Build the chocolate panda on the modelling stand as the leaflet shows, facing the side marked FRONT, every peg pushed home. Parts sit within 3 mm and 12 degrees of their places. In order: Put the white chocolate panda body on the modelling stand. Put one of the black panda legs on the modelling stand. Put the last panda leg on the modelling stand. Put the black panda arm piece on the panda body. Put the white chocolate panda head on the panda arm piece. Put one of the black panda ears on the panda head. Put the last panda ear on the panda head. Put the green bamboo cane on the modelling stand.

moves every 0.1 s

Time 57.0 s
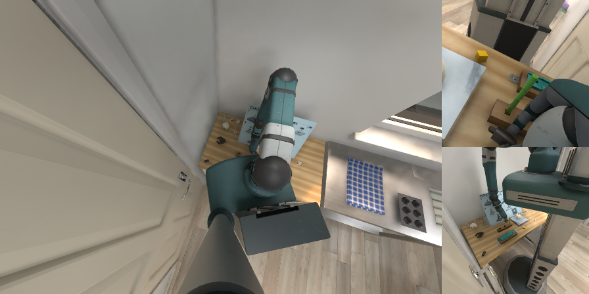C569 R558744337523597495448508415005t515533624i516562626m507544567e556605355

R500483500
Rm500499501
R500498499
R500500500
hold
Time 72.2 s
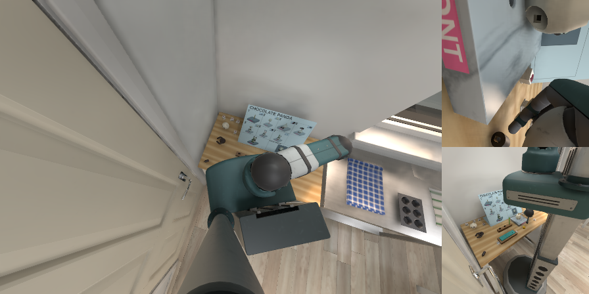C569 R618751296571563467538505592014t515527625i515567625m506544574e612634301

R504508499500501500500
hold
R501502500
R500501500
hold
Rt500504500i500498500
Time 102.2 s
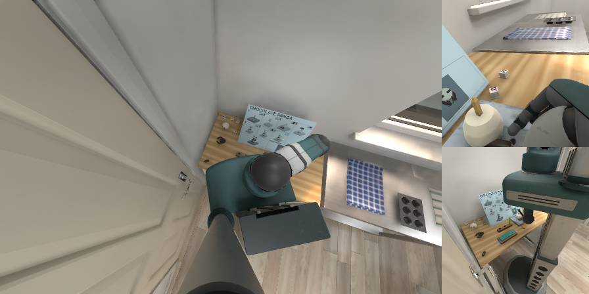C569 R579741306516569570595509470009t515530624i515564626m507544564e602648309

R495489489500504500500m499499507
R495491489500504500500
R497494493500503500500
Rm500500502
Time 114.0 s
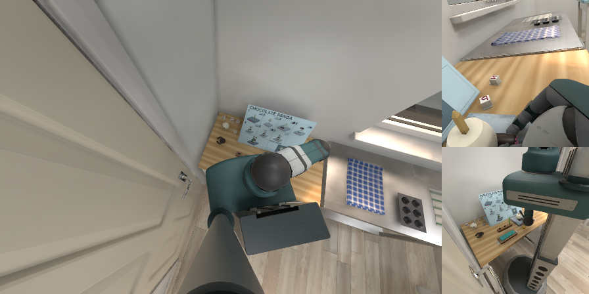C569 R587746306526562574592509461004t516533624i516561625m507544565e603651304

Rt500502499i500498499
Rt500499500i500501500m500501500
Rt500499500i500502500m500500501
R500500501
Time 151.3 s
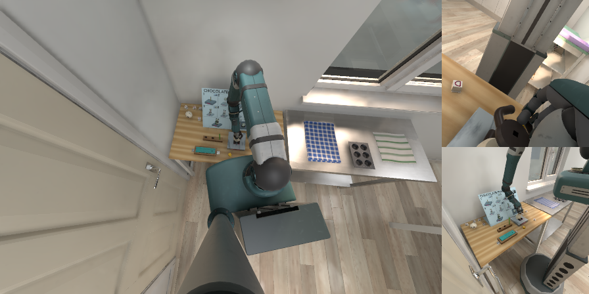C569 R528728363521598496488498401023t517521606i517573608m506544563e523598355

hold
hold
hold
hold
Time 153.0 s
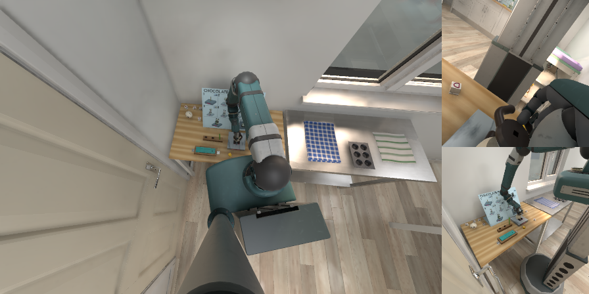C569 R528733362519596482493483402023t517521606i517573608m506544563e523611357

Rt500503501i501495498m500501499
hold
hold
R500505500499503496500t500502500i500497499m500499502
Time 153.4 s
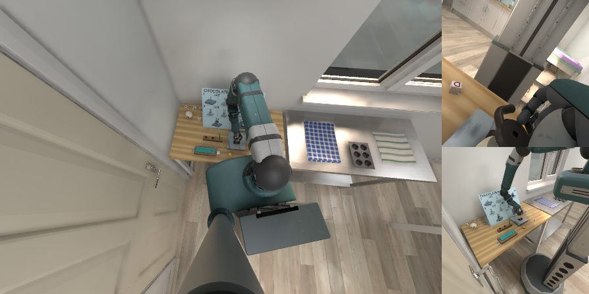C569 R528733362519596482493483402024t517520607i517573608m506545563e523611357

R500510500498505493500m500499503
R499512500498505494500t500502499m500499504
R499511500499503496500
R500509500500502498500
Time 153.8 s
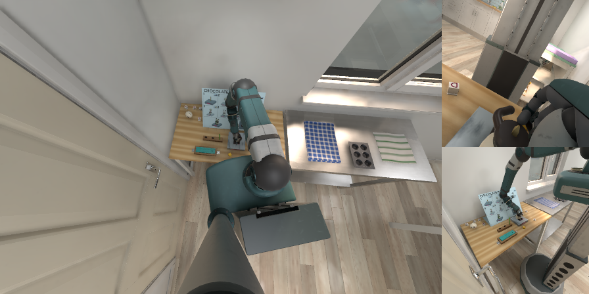C569 R528738362526594478485481403023t517520607i517573608m506544566e522619356

R500506500
R500503500
hold
R500501500500500500500
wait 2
Rt500501500i500499500
Rt500499500i500501500
Rt499497500i499503500
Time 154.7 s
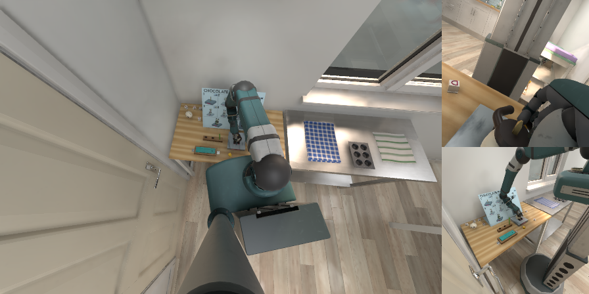C569 R528739362527594478484482403024t517520606i517574607m506544567e522621356

Ri500503500
Rt499497500
Ri500501500m500500502
Rt500499500m500499504
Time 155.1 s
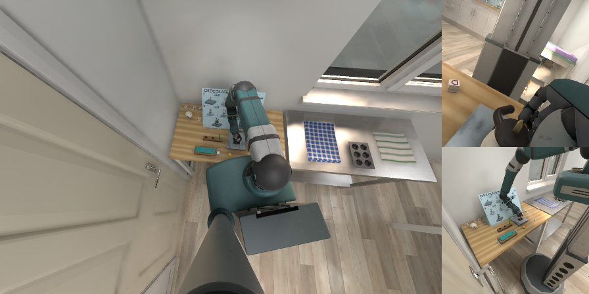C569 R528739362527594478484482403028t516517606i516577607m506544568e522621356

R500498500m500500505
R498490501m500500505
R495482504500499500500
R492479507500498500500m500500502
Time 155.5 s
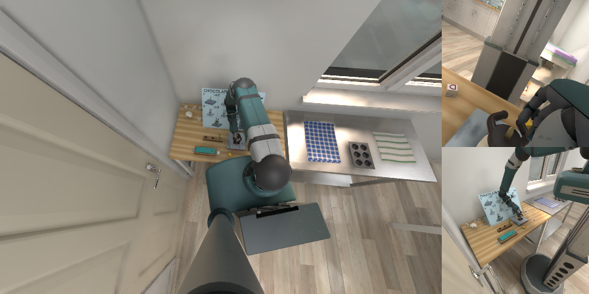C569 R526734363527594478486482403028t516517607i516577607m506544573e521617356

R490480508500497500500
R488480509500497500500m500500501
R489482509499497500500
R493489505
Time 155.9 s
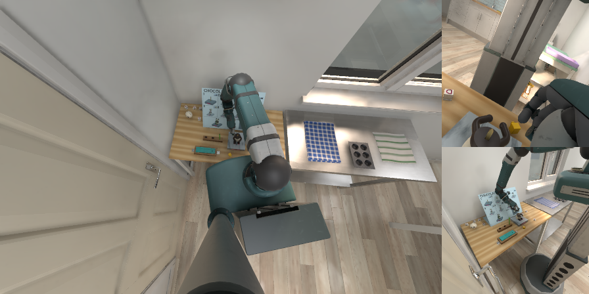C569 R522726367528594479490481402028t516517607i516577607m506544574e518611356

hold
hold
hold
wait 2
Rt501498504i499503506
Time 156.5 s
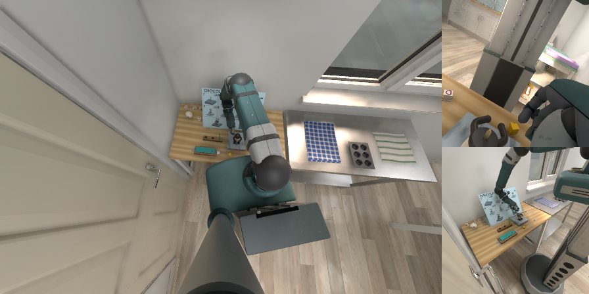C569 R521726367528594479490481402028t516517607i516577607m506544574e517611355

Rt503491512i498512514
Rt500482517i499522516
Rt496476513i500524510
Rt498480505
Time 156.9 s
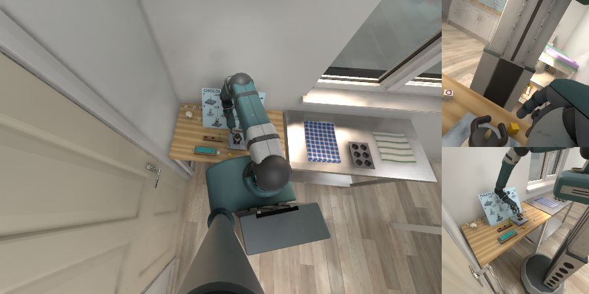C569 R521726367528594479490481402056t517500623i514599624m506544574e517611355

Ri501507500
Rt500495499
hold
R503499500501501500500t499509501i500494502
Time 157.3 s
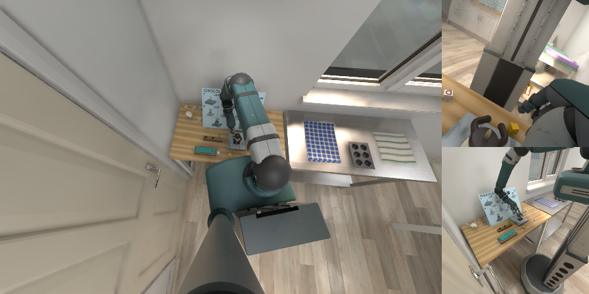C569 R521726367528594479490481402071t515488623i515605624m506544574e517611355

R518498499501505500500t500514501i500488501
R536496498501511500500i500488501
R550494497502515500500t500509502i500491502m500500499
R556492497502516500500t500502500i500499500m500499500
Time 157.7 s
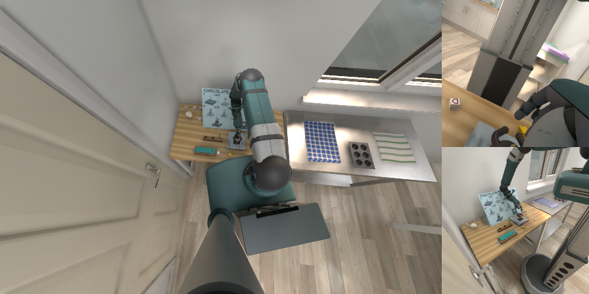C569 R532725366526594478479483404052t515501624i515592626m506544574e529606357

R557492496501517500500t500512500i500490500m500500499
R556493496500517500500t501526497i501475498m500500497
R556493495499516501500t503539493i503463494m500500497
R556493496499516501500t500489500i500510499m500500501
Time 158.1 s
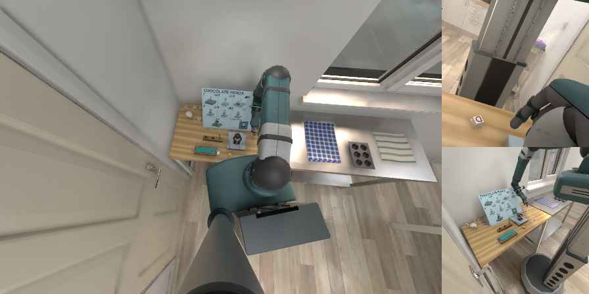C569 R560721364517595473453484413016t516526623i516569625m506544572e552604356

R555494496499516500500
R554495497498516500500i498527501
R550495497498515499500
R542496498499512499500
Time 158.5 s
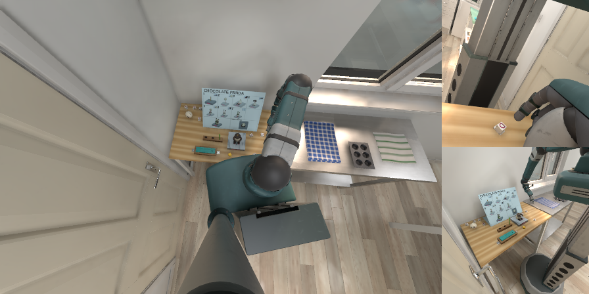C569 R584718362509594467434481428049t515503625i515591625m506544574e571608349

R524498499499507499500
R506499501
hold
hold
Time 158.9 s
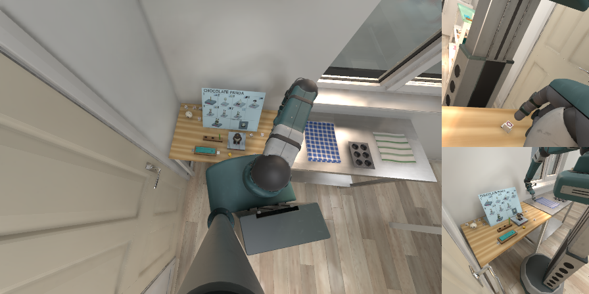C569 R591718362508594466429481432051t515502625i515591625m506544574e576611347

R499500500
hold
R500500500 B498500503
B492500510
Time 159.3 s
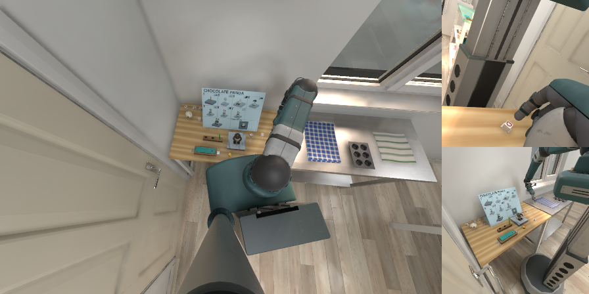C569 R590718362508594466429481432051t515502625i515591625m506544574e575610347

B484500521
B475499532
B466499543
R499499499 B459498552
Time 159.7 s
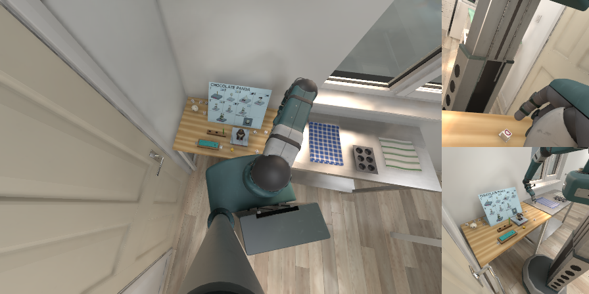C569 R590718361508594466429481432051t515502625i515591625m506544574e575611347

B453497560
R499500500 B448497567
B444496571
B440496576
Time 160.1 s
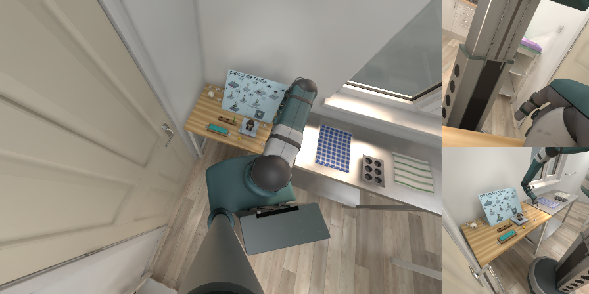C569 R590718362508594466429481432051t515502625i515591625m506544574e575610347

B437495578
B438495578
B438495577
B441496573
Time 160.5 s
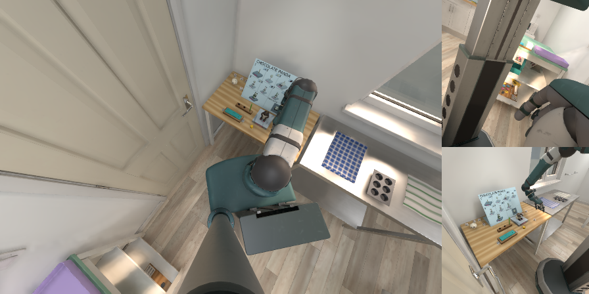C569 R590718362508594466429481432051t515502625i515591625m506544574e575610348

B444496569
B448497565
B453497558
B460498550
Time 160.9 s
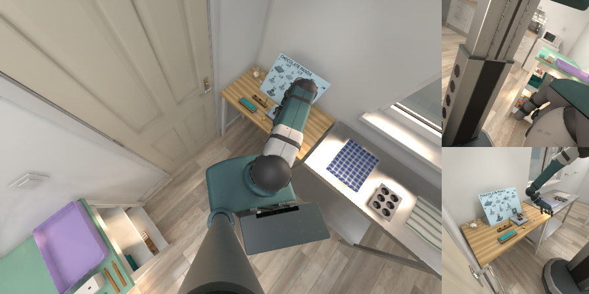C569 R590718362508594466429481432051t515502625i515591625m506544574e575610348

R501500501 B468498540
B476499530
B484499520
R501501501 B493499509
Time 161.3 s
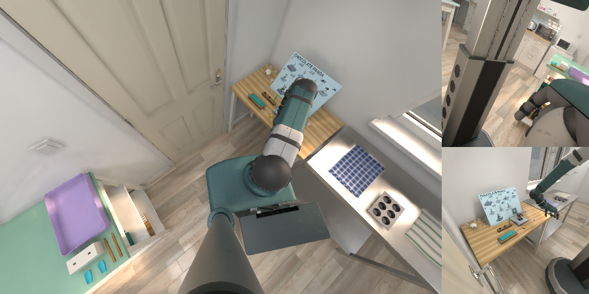C569 R590718362508594466429482432051t515502625i515591625m506544574e575610348

R501501500 B501499503
B510499501
B519499501
R500500502 B528499503
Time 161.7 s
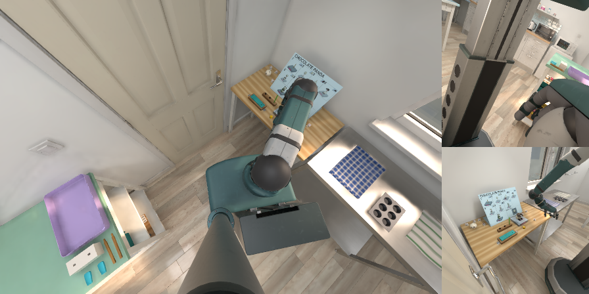C569 R590718362508594466429481432051t515502625i515591625m506544574e575610348

B535500504
R500501501500500500500 B542500504
B549500501
R500500501 B555500500
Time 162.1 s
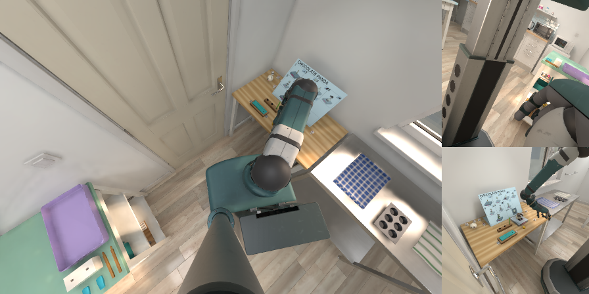C569 R591718362508594466429482432051t515502625i515591625m506544574e575610348

B560500500
B564500499
B568500498
B570500498
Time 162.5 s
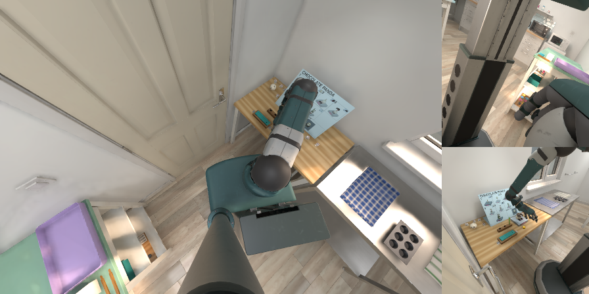C569 R590718362508594466429482432051t515502625i515591625m506544574e575610348

B571500498
B571500498
B570500497
B568500497
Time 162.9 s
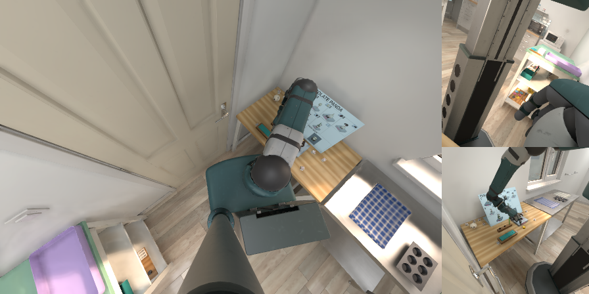C569 R591718362508594466429481432051t515502625i515591625m506544574e575610351

B565500497
B560500498
B555500498
B550500498
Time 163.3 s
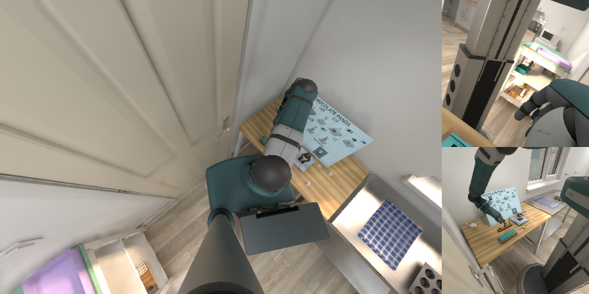C569 R591718362508594466429481432051t515502625i515591625m506544574e575610347

B544500497
B537500498
B529500499
R500499498 B520500499
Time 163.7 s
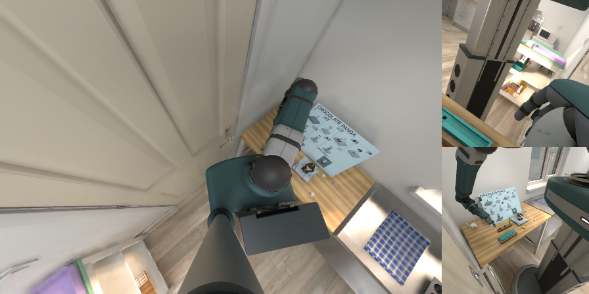C569 R590718361508594466429481432051t515502625i515591625m506544574e575611347

B512500499
hold
hold
hold
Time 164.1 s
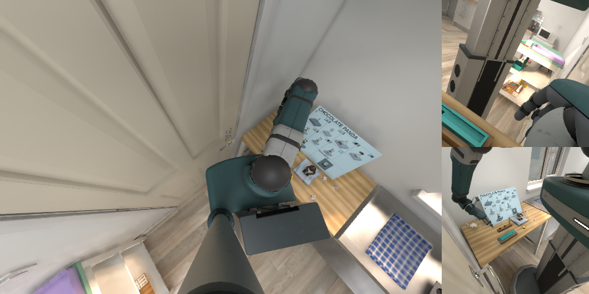C569 R590718362508594466429481432051t515502625i515591625m506544574e575610347

hold
hold
hold
hold
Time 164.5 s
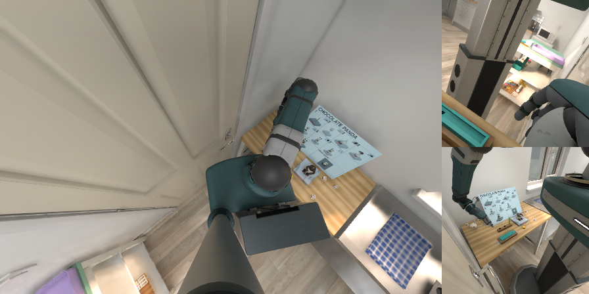C569 R590718362508594466429481432051t515502625i515591625m506544574e575610347

R506502507500511486500
R511504515501522472500
R513504518502527469500
R513505518503529470500
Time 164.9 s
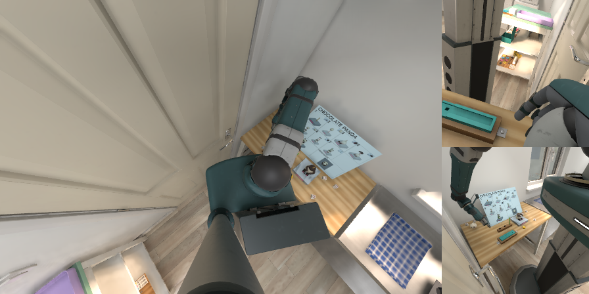C569 R594719366525590463414503449051t515502625i515591625m506544574e575609347

R515505518503531472500
R516504518504533474500
R516504518505534475500
R516504518506535477500
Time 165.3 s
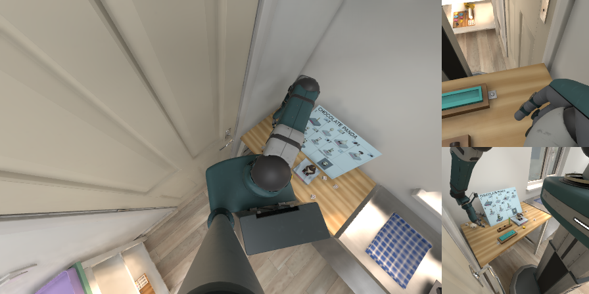C569 R601720373539578451409541494051t515502625i515591625m506544574e576609347

R517504517507536479500
R518504517508537481500
R518504517508538483500
R518503517509538485500
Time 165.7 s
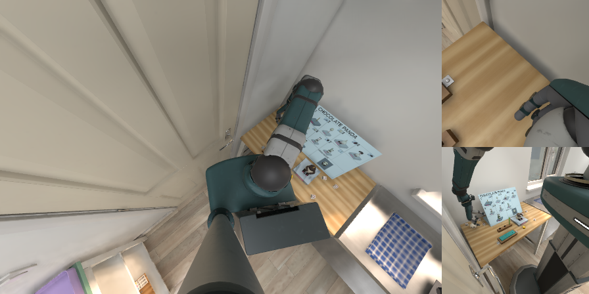C569 R608722382528572437442565548051t515502625i515591625m506544574e579608345

R519503516510539486500
R519502515511539488500
R518502514512539489500
R518503514513539491500
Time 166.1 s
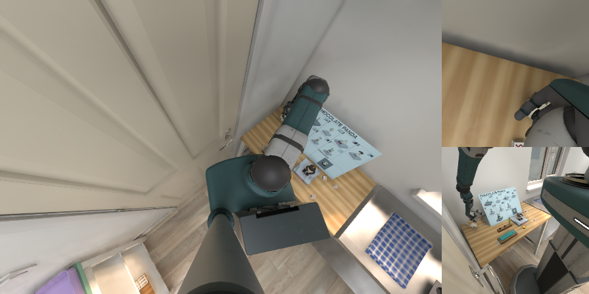C569 R615724389504579439493561579051t515502625i515591625m506544574e582606343

R517503514514539493500
R517502513515539494500
R517502512517539495500
R516504512518538497500
